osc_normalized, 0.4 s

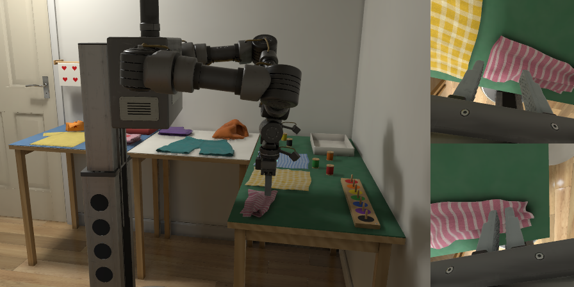R 448 -72 839, 0 0 -100, -15 -99 0, 10. L 475 98 883, 0 0 -100, -14 -99 0, 52. Base. Camera 315 -1356 1332, -3 97 -25, 100 4 1

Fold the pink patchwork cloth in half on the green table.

[0.006, 0.102, -0.259, 0.000, 0.000, 0.000, 0.81, 0.000, 0.000, 0.000, 0.000, 0.000, 0.000, 0.05, 0.000, 0.000, 0.000]
